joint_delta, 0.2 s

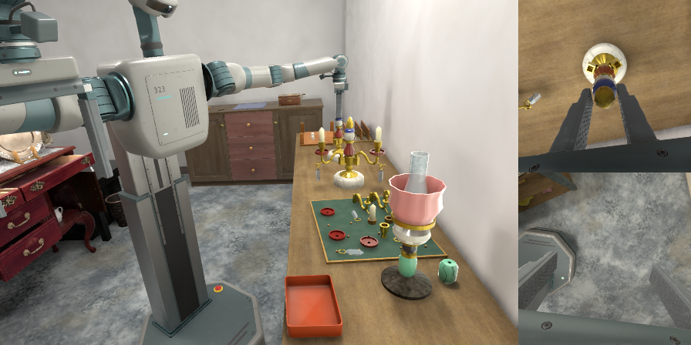R joints 107 76 -78 111 -75 115 -140, 454 -477 442, 0 0 -100, 0 -100 0, 128. L joints 117 102 -106 64 80 -97 166, 261 900 244, 0 0 -100, -42 91 0, 33. Torso joints 790. Base. Camera 928 -608 594, -59 72 -37, 79 60 -9

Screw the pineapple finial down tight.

L499498497497502502499467 B500500500
